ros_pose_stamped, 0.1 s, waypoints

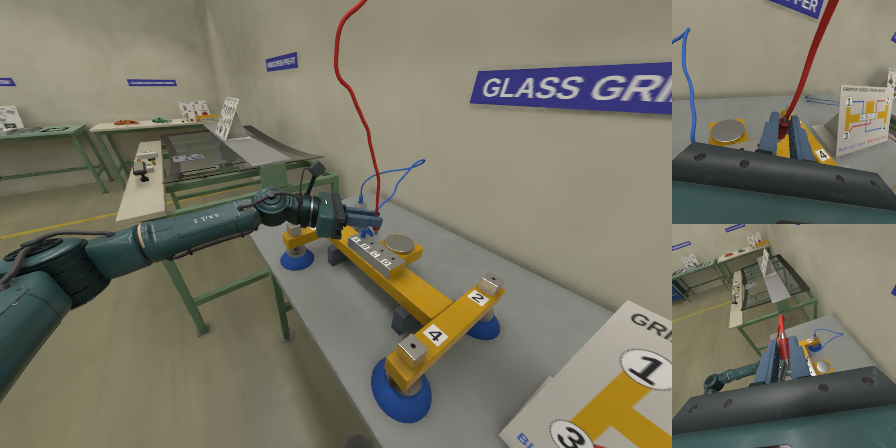R 410 -106 767, 78 45 -44, 50 -87 0, 15. L 528 -40 288, 17 -97 -18, -99 -17 -1, 15. Base. Camera 119 7 524, 85 7 -52, 8 -100 0
right_pose: {position: {x: 0.4098, y: -0.1059, z: 0.7671}, orientation: {x: -0.820, y: -0.218, z: -0.512, w: 0.136}}
right_gripper: {position: 0.0148}
left_pose: {position: {x: 0.5284, y: -0.0399, z: 0.2881}, orientation: {x: 0.585, y: -0.498, z: 0.492, w: 0.410}}
left_gripper: {position: 0.0148}
base: {forward: 0.0000, left: 0.0000, turn_left: 0.000}

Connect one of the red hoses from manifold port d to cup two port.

right_pose: {position: {x: 0.4095, y: -0.1065, z: 0.7665}, orientation: {x: -0.821, y: -0.218, z: -0.510, w: 0.137}}
right_gripper: {position: 0.0007}
left_pose: {position: {x: 0.5281, y: -0.0390, z: 0.2876}, orientation: {x: 0.585, y: -0.498, z: 0.492, w: 0.410}}
left_gripper: {position: 0.0000}
base: {forward: -0.0009, left: 0.0018, turn_left: -0.008}
